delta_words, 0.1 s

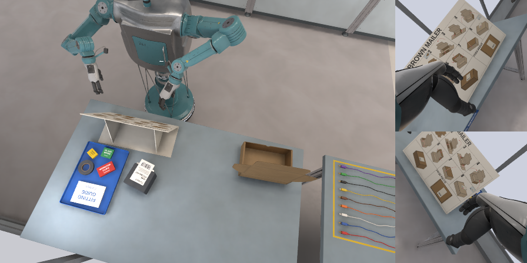R -497 1043 718, 0 100 -1, 10 -1 -99, 70, tips 15 4 124, 21 89 125, 4 90 125. L -127 1042 623, 0 100 -1, 57 0 82, 70, tips 15 -4 124, 21 -89 125, 4 -90 126. Base. Camera 2056, 3 92 40, 100 -3 0

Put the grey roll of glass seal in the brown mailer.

R left 5 down 15 near 9 tipnear 6 cw 4 open 1t500500500i500500500m500500500 L right 0 open 1t500499500i500501500m500499500 B500500500
